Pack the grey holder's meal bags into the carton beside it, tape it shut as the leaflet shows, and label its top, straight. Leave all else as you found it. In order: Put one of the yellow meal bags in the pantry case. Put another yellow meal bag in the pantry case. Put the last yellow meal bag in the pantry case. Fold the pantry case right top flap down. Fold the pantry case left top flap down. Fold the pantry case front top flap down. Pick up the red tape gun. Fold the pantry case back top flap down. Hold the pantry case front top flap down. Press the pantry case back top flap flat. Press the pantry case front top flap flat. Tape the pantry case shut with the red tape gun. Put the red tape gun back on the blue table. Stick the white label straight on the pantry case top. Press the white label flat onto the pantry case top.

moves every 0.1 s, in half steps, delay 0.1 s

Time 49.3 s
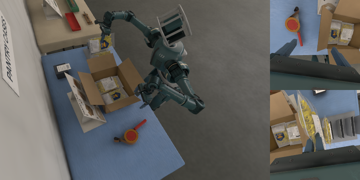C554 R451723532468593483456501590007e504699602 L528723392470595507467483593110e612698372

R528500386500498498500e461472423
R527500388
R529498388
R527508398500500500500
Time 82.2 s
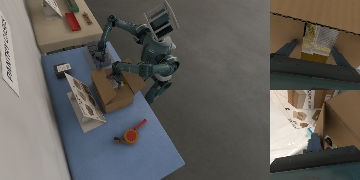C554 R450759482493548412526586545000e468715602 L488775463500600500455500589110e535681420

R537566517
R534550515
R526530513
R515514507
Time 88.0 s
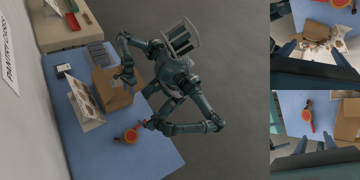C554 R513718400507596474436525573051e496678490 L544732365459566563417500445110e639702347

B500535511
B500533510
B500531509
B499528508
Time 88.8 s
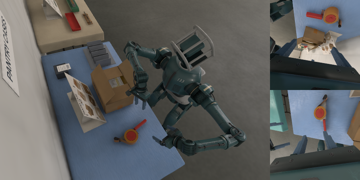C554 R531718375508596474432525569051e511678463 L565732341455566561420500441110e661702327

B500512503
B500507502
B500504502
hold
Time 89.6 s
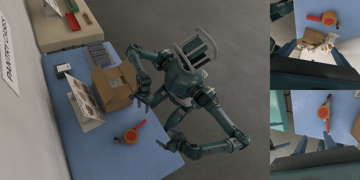C554 R535718370509596475432524569051e514678457 L569732337455566560420500440110e666702323

R490616503528500489500e493550461
R489614502528500489500e499552459
R490608503527500491500e502556456
R490612503528500489500e505562455
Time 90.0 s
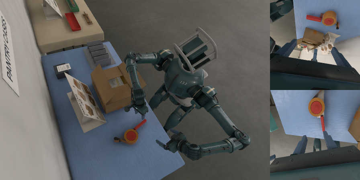C554 R533742371516599495433515573051e513688450 L569732337455566560420500440110e666702323

R490612503528500489500
R490608503527500491500
R492606503524500492500
R492606503520500493500
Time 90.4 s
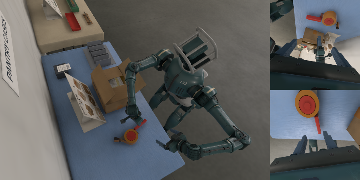C554 R531766371523596515434504575051e516702439 L569732337455566560420500440110e666702323

R495602502512500496500e522558470
R498590499
R500554500
R500518500
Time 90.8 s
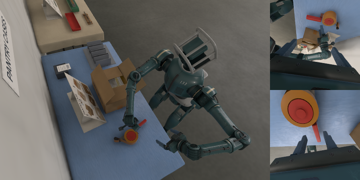C554 R530786372526594523434500575051e520716432 L569732337455566560420500440110e666702323

hold
hold
R506526507
R512554513500498500500
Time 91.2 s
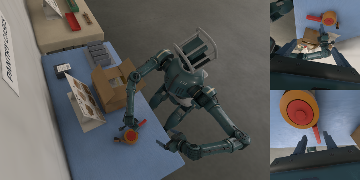C554 R530787372526594523434500575051e520717432 L569732337455566560420500440110e666702323

R515566516
R516560515500498500500
R513554511
R514546509
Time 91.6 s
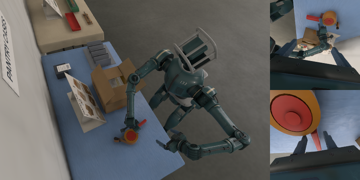C554 R534801375525594523433500574051e520724434 L569732337455566560420500440110e666702323

R512542509e503516503
R511540511e503516499
R508526507e502510501
hold
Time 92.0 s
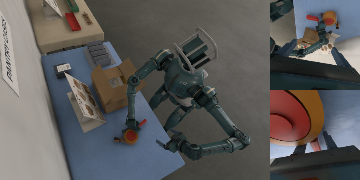C554 R536810377525594523433500574051e520728434 L569732337455566560420500440110e666702323

R500502500
hold
R500502500500500500460
R500502500500500500460
R500502500500500500460
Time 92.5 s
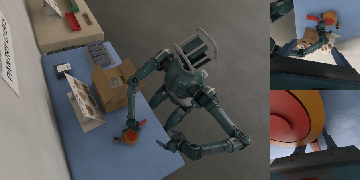C554 R536810377525594523433500574051e520729434 L569732337455566560420500440110e666702323

R503502499498500499460
R503502497499500497467
hold
hold
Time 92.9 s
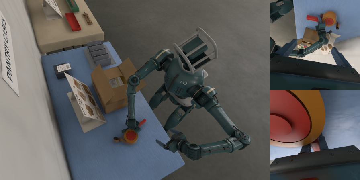C554 R536810378525594523433499574022e520729434 L569732337455566560420500440110e666702323

hold
R503500499
R503494499
R503486497
R499474497498500499500
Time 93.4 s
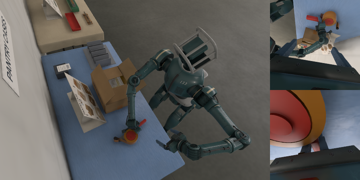C554 R536810378525594524433499574022e520728434 L569732337455566560420500440110e666702323

R497466497
R495460496
R497460497
R497452497
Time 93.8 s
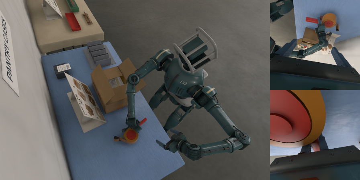C554 R536804377526594524433500574022e519725435 L569732337455566560420500440110e666702323

R497446497
R495434496497500501500e490458503
R497426497e492452505
R495416496e493452506
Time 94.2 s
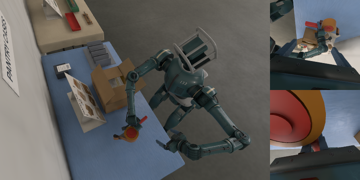C554 R535792377525594523433500574022e517719436 L569732337455566560420500440110e666702323

R496408494497500501500e495452507
R497402492490500505500e490440520
R499398491480500507500e483434532
R499390491475500510500e484428543
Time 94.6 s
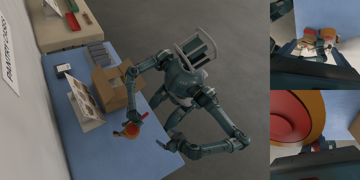C554 R534774375524595521433501574022e516708438 L569732337455566560420500440110e666702323

R501390492473500509500e487432544
R502388490471502508500e490438543
R501384492470502510500e495438541
R499386491472500511500e502440539
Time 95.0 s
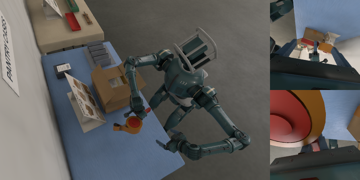C554 R535750374518598502433511573022e512693447 L569732337455566560420500440110e666702323

R499386491472500511500e505446536
R502386490472500511500e508450535
R501392492472502511500e509454531
R501434496483500506500e505472519
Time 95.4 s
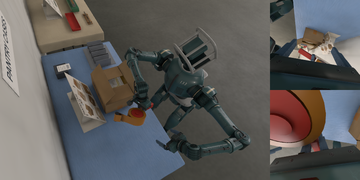C554 R535726371511598481432521570022e513681455 L569732337455566560420500440110e666702323

R501476498
hold
hold
B499500499
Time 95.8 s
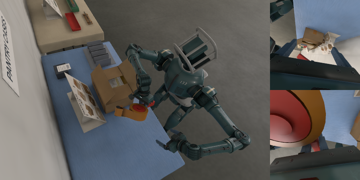C554 R535718371509596475431525568022e514678457 L569732337455566560420500440110e666702323

R499496502 B491499491
B476497477
B461496463
B452495454
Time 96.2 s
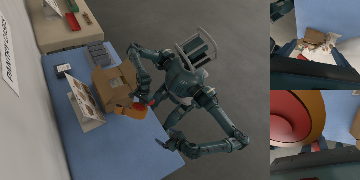C554 R535718376509596475433524571022e517678464 L568732341457566562418501442110e665702325

B452495454
B460496462
B475497476
hold
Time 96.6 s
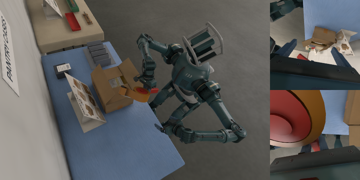C554 R542717402505596473443525578022e535678490 L570731363465566567411500453110e663702333

hold
hold
hold
hold
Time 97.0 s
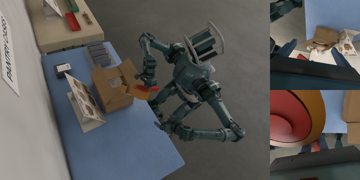C554 R542718404505596474444524579022e537678493 L570732364466566567411500455110e663702334

hold
hold
R489496496495500505500 L486508540497504504500
R475494493490500508500 L472516580497508507500
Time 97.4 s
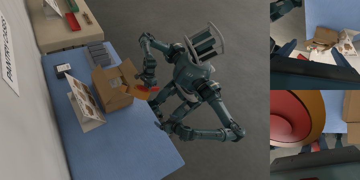C554 R542718404505596474444524579022e537678493 L570732364466566567411500455110e663702334

R450492486481500515500 L467518596496508509500
R425488477471500523500 L466518593496508509500e459482502
R405482478466500530500 L467518596496508509500e450478505
R389478483465502534500 L467518596496508509500e442482507
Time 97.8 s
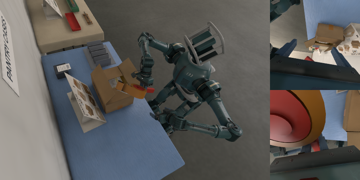C554 R532716400495592461441529576022e535679496 L563736383466566567409494460110e656699334

R380472491467506536500 L467518596496510509500e437482510
R376468501468508541500 L467518596496510509500e430480515
R375466513469510543500 L468518594496508509500e427480521
R377464525473510544500 L465518595496508509500
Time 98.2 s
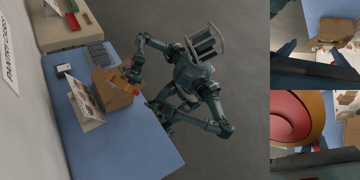C554 R508712397472576441436531570022e532683504 L556740403467566567407487467110e642695336

R377464537477512545500e494510544 L467520598496508509500
R383466549482514543500e496506542 L468518594496508509500
R389464560485516544500e498508542 L468518592496508509500
R393466569489518545500 L469518588496508509500
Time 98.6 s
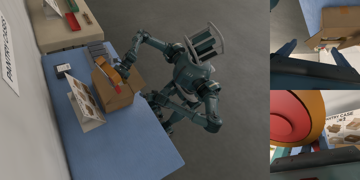C554 R481705404447552433433522571022e531685513 L548744423467566567406479473110e624691342

R399468578493520546500 L481512555
R406470586497520546500
R416470590504520545500 L500498500500500502500
R422470597508522544500e500522541
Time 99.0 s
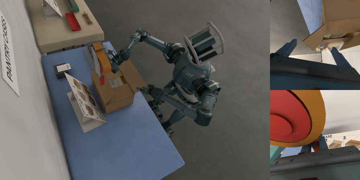C554 R459698420425526439438505578022e530690522 L543746435467566567406475477110e614689349

R431474603510522543500e502524543
R440476602512522541500e502528541 L500500500
R450480600517524540500e505528540
R458478600521524541500
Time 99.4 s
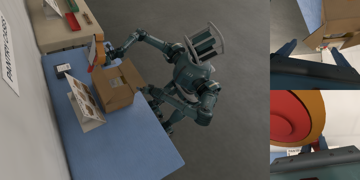C554 R443693441412503453453481586022e530696531 L543746435466566567406475478110e614688349

R467480600523524539500
R474480595524522535500
R481482590527522532500e512512535
R485484589529524532500e514506533
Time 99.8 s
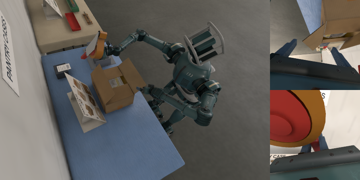C554 R435689461407482467477456587022e531702540 L543746435466566567406475478110e614688349

R492484582531522530500
R496488577534522527500
R498490573534522527500
R501490567534522525500
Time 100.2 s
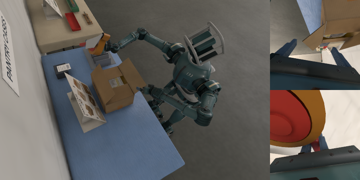C554 R432686479409467476504434575022e534704547 L543746435466566567406475478110e614688349

R504490562536520523500
R507490558537520521500
R508494556539520520500e519500528
R509496551537520517500e519498526
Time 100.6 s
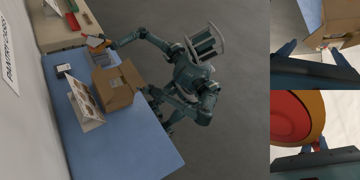C554 R433684493413455478528419552022e538707554 L543746435466566567406475478110e614688349

R509496547537520517500e521502526
R510500543540520516500e520502524
R511500541540520516500
R511502539540518514500
